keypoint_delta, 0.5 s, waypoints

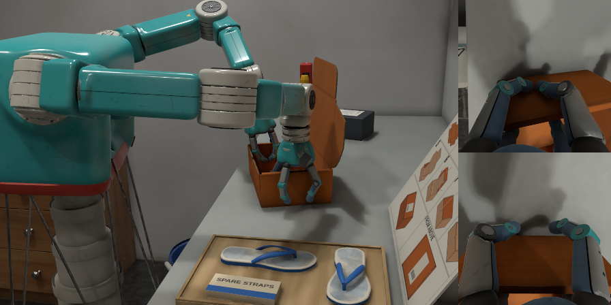R 131 416 1013, -1 100 -1, -77 0 64, 60, tips 0 -34 123, 34 0 123, 0 39 123, -38 0 123. L 86 404 1251, 21 98 1, 66 -15 74, 10, tips 0 11 123, 12 0 122, 0 -12 123, -12 0 122. Base. Camera 447, -1 30 96, 100 4 0

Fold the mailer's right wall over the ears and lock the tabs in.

R498448504496499500504500495t500500500i499500500m500496500r504500500 L500502500493501493505498508t501477484i470502477m502534473r535501467 B501500500
